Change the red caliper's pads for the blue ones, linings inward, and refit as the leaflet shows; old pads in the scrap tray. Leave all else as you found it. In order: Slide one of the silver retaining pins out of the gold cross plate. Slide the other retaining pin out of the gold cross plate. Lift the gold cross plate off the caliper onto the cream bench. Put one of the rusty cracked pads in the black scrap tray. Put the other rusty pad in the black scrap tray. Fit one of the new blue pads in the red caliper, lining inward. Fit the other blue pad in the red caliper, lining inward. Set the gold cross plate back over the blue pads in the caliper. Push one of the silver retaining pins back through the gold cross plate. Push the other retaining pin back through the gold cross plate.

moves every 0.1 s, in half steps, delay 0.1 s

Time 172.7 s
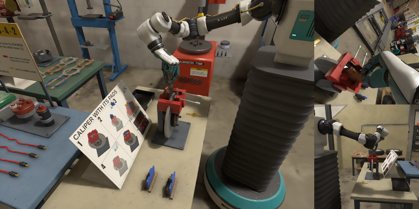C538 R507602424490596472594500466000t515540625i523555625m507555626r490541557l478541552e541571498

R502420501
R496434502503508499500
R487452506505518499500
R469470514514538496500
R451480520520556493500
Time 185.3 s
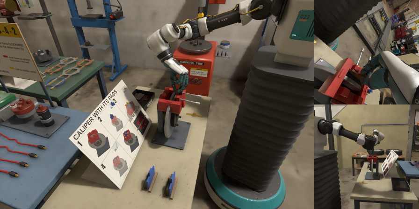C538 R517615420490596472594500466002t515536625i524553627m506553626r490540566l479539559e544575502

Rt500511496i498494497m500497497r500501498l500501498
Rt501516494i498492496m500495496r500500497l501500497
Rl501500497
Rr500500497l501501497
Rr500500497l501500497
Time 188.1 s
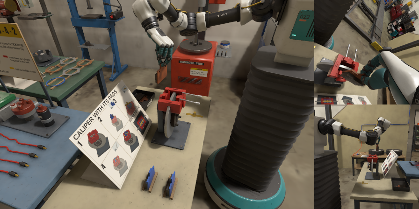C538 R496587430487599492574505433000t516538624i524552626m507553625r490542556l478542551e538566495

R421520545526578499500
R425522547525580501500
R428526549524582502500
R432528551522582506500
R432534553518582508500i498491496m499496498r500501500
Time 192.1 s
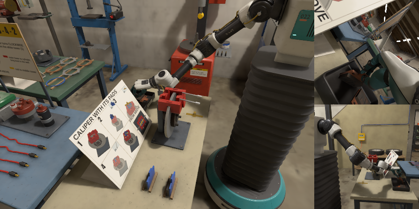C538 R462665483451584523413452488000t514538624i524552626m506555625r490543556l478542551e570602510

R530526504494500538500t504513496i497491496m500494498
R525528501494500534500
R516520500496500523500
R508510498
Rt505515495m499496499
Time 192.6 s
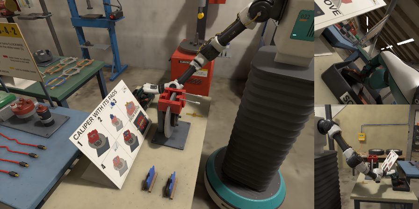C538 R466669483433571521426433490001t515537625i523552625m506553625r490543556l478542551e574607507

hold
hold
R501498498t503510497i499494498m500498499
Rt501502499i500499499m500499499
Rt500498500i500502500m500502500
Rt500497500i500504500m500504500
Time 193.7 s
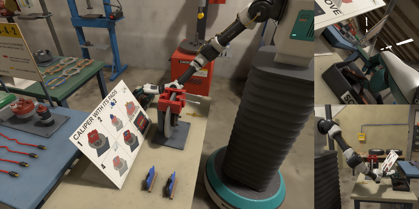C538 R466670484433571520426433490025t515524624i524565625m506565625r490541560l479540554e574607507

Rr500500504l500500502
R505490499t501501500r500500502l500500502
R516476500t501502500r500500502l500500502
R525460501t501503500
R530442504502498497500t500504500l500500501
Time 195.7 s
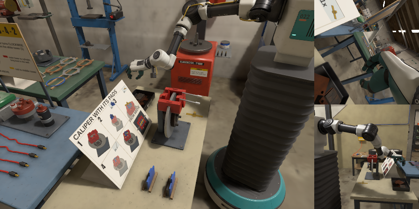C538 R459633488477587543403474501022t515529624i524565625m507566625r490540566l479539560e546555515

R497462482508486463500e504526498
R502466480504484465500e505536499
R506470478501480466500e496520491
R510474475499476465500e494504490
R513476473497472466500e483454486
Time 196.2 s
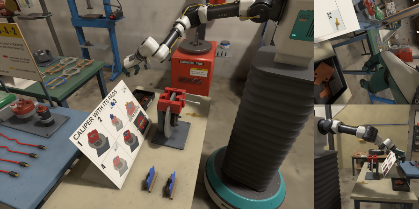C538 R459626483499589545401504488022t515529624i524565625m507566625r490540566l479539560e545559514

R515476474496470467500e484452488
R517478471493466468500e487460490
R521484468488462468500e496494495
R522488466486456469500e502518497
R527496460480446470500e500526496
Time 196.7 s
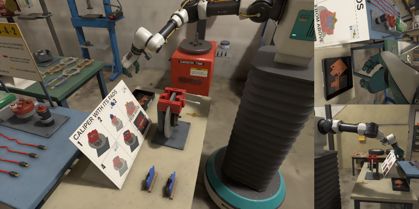C538 R462622476511590542412528462022t515529624i524565625m507566625r490540566l479539560e543553512

R535508451478434471500
R539518449472428477500
R542528448469426482500
R541538452468428491500
R539546456469432498500
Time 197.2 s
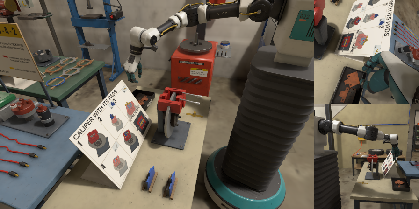C538 R468626465511595530447531421022t515529624i524565625m507566625r490540566l479539560e543558511

R531542470473446503500
R524532479479460504500
R515516490489478503500
hold
hold
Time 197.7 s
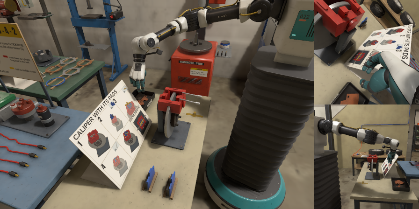C538 R474635457501599514484514402022t515529624i524565625m507566625r490540566l479539560e545565510

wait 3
R503496502
hold
hold
R504496500
hold
hold
B503501503
B510503512
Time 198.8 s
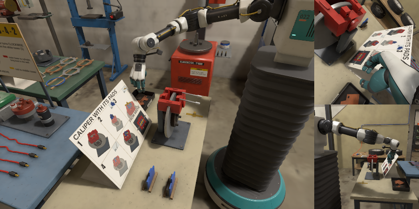C538 R474635458501599514484514402022t515529624i524565625m507566625r490540566l479539560e544564510

B519506525
B529509537
B538512547
B543514554
B547516560
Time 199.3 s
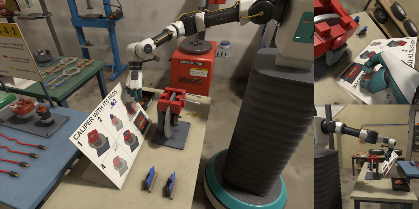C538 R470635424500599514495513401022t515529624i524565625m507566625r490540566l479539560e533565479

B548517562
B547516560
B543515555
B537513547
B530510538
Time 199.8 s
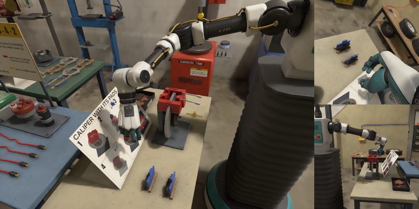C538 R473635362497599514516514402022t515529624i524565625m507566625r490540566l479539560e523564431

B520506527
B510503514
hold
hold
hold
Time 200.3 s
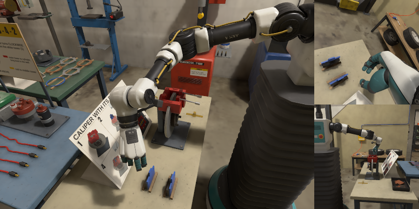C538 R477635344496599513522514403022t515529624i524565625m507566625r490540566l479539560e522563420

hold
hold
hold
hold
hold
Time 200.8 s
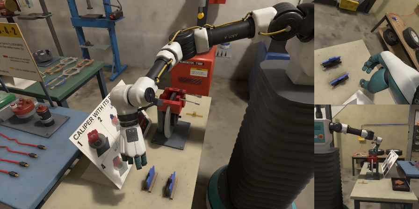C538 R477635344496599513522514403022t515529624i524565625m507566625r490540566l479539560e522564420

R516494505496488502500
R529494505492474502500
R548502505487454506500
R559512506483442506500
R568522507482434508500
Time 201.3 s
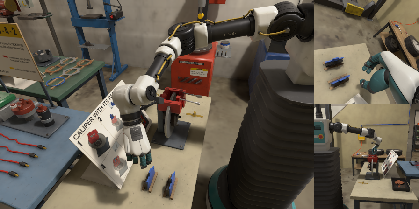C538 R482636344491599506540509409022t515529624i524565625m507566625r490540566l479539560e520555421

R572526507480430507500
R575532506479428509500
R573536505477428508500
R571546504480432507500
R565550503483438506500
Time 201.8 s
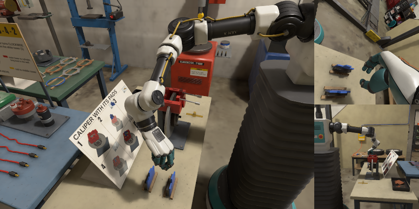C538 R498644345488598483583501444022t515529624i524565625m507566625r490540566l479539560e522561423

R548548500487454506500
R529538498491472504500
R513520498
hold
R502498501
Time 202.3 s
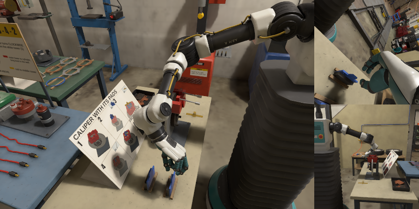C538 R506653344491595472595500469022t515529624i524565625m507566625r490540566l479539560e525574423

hold
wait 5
R502514501
R502532501500504500500
R502546501
R502544501
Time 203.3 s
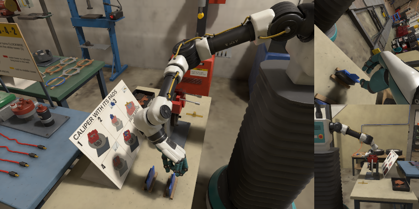C538 R506657344491596472595500468022t515529624i524565625m507566625r490540566l479539560e528580422

R503540499
R503532499
R503518499502502501500
hold
hold
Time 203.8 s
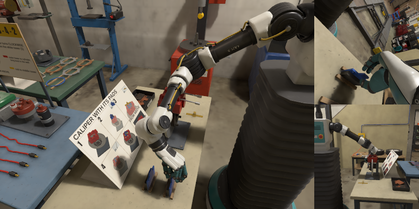C538 R506666344491596472594500467022t515529624i524565625m507566625r490540566l479539560e531587420

hold
Rt500504500i500496500m500495500
hold
Rt500504500i500496500m500495500
Rt500504500i500495500m500495500
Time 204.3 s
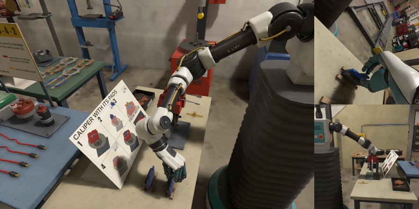C538 R506666344490596473594500466014t515532624i524561625m507561625r490540566l479539560e531587420

Rt500504500m500495500
Rt500504500i500495500m500495500
Rt500504500i500495500m500495500
Rt500504500i500495500m500495500
Rt500499500i500495500m500498500
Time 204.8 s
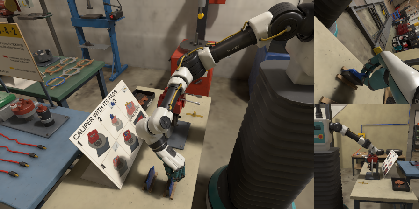C538 R506666344490596473594500466003t515537624i524555626m507555626r490540566l479539560e531587420

Rt500504499i500499499m499498499l500500499
Rt501510496i499497498m499496497r500500498l500500498
Rt502516494i498496497m499494496r500500497l501500497
Ri498494498
Rt501513496m500493497r500500497l501501497
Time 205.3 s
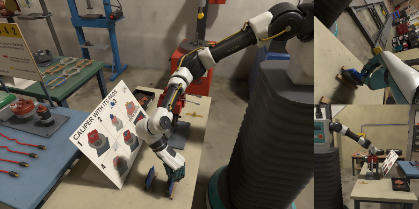C538 R506666344490596473594500466000t515539624i523554625m506554625r490540564l479539557e531587420

Ri499493498r500500497
Rl500500498
Rr500500497l500500498
R502494501
R502482501t501513495r500500497l500501498
R502464501
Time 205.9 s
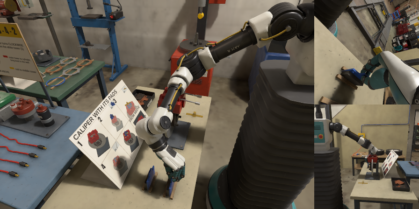C538 R506665345490596473594500466000t515538624i524554625m507553625r491540559l479540554e531586420

R501442498
R501426498r499501499l500501498
R499408495
R493398489502504501500
R481392480505508503500r500501499
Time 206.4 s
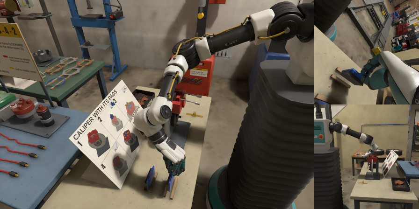C538 R505653344490596473594500466000t515538624i524554625m507554625r490541557l478542551e525573423

R475392472509512505500
R464392466510516506500
R457394462511520509500r500502499
R452396463511526509500
R448398466512530511500
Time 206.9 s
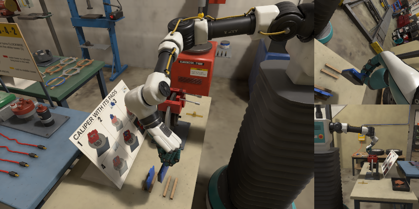C538 R498629338484597481590506457000t515538624i524554625m507553625r490542556l478542551e520554420

R446398469512534511500
R446400474511538513500
R444398477509544512500
R444398484507550511500
R447402492506554510500
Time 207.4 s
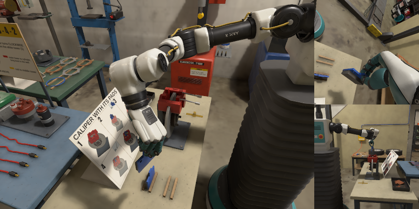C538 R482604331471596497571519432000t515538624i524554625m507553625r490543556l478542551e521564410

R450408499503556511500
R460432505500548507500
R473456507499536506500
R489478507500520504500
hold
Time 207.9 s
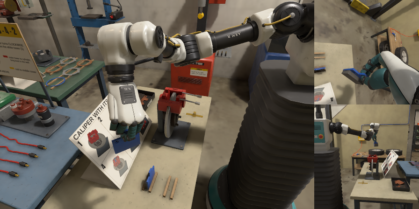C538 R472588331468594510540523411001t515538624i524554625m507553625r490543556l478542551e521564405

R503494502
R504496500500500500500
hold
hold
B501501498
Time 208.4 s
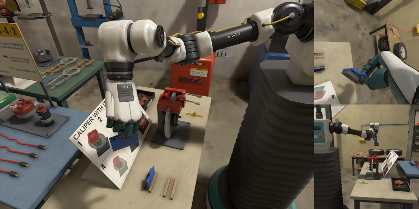C538 R472588331468594511538523410001t515538624i524554625m507553625r490543556l478542551e521564405

B504504493
B509509485
B514514476
B519518468
R506494497 B524522460
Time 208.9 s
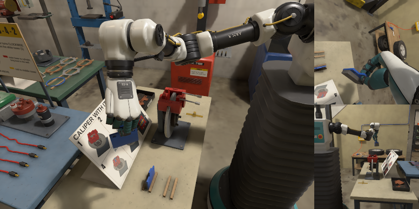C538 R471588335468594512533523409001t515538624i524554625m507553625r490543556l478542551e525564407

B528526452
B532530446
B537534439
B541537432
B543539428
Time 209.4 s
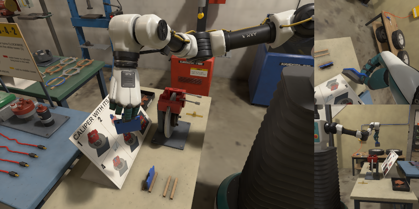C538 R473588350471594518515523404001t515538624i524554625m507553625r490543556l478542551e540564410

B546541424
B549543420
B551544417
B553546413
B554546412
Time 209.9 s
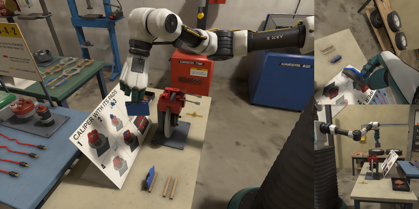C538 R479588371477594525488523403001t515538624i524554625m507553625r490543556l478542551e561564410

B554547411
B555547411
B553546414
B552545415
B551545416
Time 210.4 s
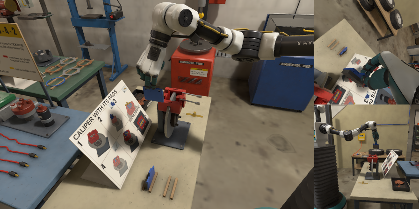C538 R493588390486594531459523412001t515538624i524554625m507553625r490543556l478542551e582564402

B548542420
B546541423
B543538429
B539535436
B536532441
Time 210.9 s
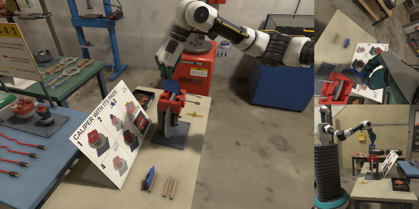C538 R509588403495594534437523426001t515538624i524554625m507553625r490543556l478542551e598564391

B531528448
B527525454
B521521463
B517517470
B512512479
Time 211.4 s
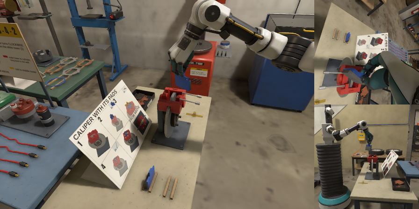C538 R520588409501594534425523438001t515538624i524554625m507553625r490543556l478542551e606564383

B507507488
hold
hold
hold
Rt499513495m499494497
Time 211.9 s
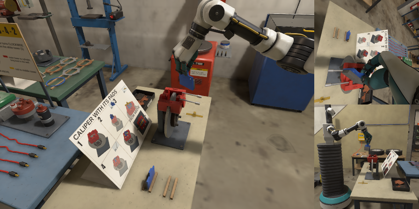C538 R523588411502594534423523440001t515538624i524554625m507553625r490543556l478542551e607564382

hold
hold
hold
hold
hold
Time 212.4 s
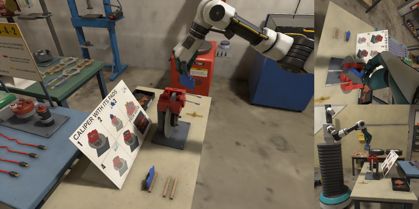C538 R523588410502594534423524440001t515538624i524554625m507553625r490543556l478542551e607564382

R495488504500514504500
R485482510500532507500
R473482519501554514500
R465486524502568517500
R462492529501574519500
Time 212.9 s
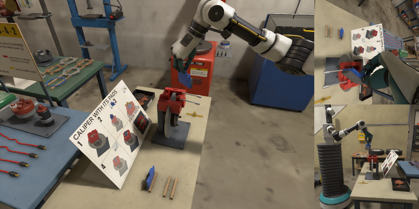C538 R519586413505594533410519460001t515538624i524553625m507553625r490543556l478542551e605567381

R460496530501578519500
R459504532502578520500
R462510529502576520500
R470522524503560515500
R479532516503544511500
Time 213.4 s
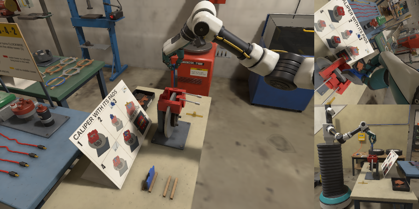C538 R511587420509595529401505514000t515538624i524553625m507553625r490543556l478542551e595575373

R491538508501524505500
R499536502
R504520498
R505506496502500501500
hold
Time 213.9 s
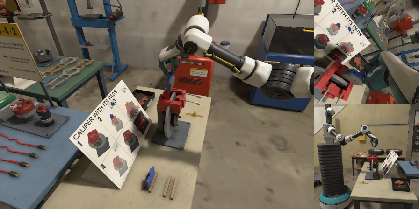C538 R508596423510596527406500534000t515538624i524553625m507553625r490543556l478542551e592580369

hold
hold
hold
hold
hold
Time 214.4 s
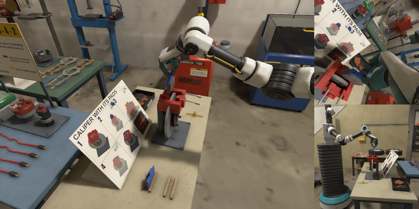C538 R508596422510596528406500534000t515538624i524553625m507553625r490543556l478542551e592580369

hold
R504496498
R502500497
R500504496
R496506495
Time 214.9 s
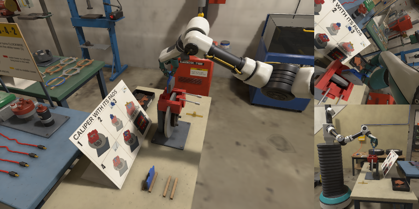C538 R508597422510596528406500534000t515538624i524553625m507553625r490543556l478542551e592581369

R498506496
R498506496
R500506496
R502506497
R504506498
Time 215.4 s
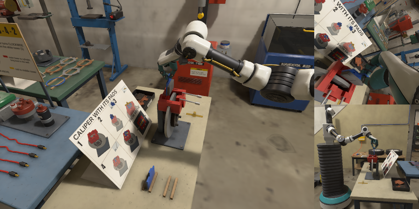C538 R507599422510596528406500534000t515538624i524553625m507553625r490543556l478542551e592582368

R504506498
R502506497
R502506497
R502506497t501513496
R504506498
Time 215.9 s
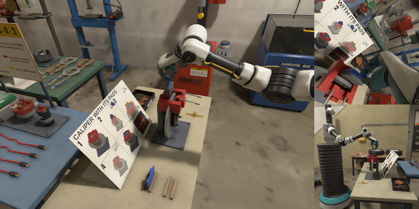C538 R507603422510596528406500534000t515538624i524553625m507553625r490543556l478542551e592583368

R505506496
R505508496
R502506497
R501506498
R501506498
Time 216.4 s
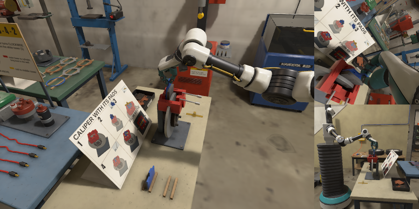C538 R507606422510596528406500534000t515538624i524553625m507553625r490543556l478542551e593584368

R502506497
R502506497
R502506497
R502506497
R502508497
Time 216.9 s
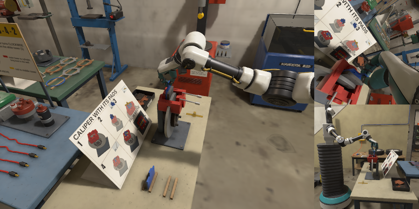C538 R506609422510596528406500534000t515538624i524553625m507553625r490543556l478542551e593585367

R501508498
R501508498
R502506497
R502506497
R502506497
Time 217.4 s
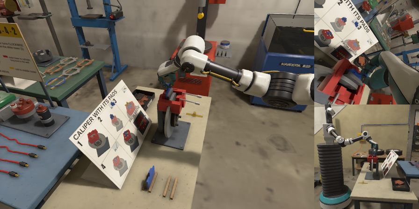C538 R506612422510596528406500534000t515538624i524553625m507553625r490543556l478542551e593586366

R502506497
R504506498
R504506498500502500500
R504506498
R502506497
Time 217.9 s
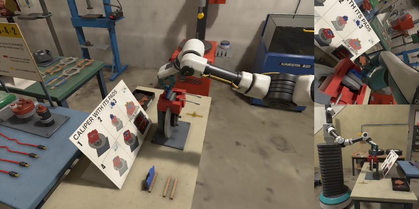C538 R506615422510596527406500534000t515538624i524553625m507553625r490543556l478542551e593587366

R502506497
R502506497
R504506498
R504508498
R504494498
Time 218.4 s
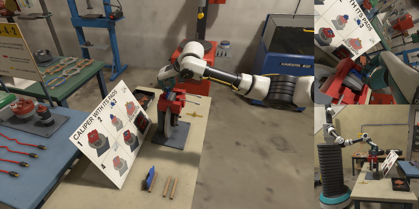C538 R506616422510596528406499534000t515538624i524553625m507553625r490543556l478542551e593588365

hold
hold
hold
hold
hold
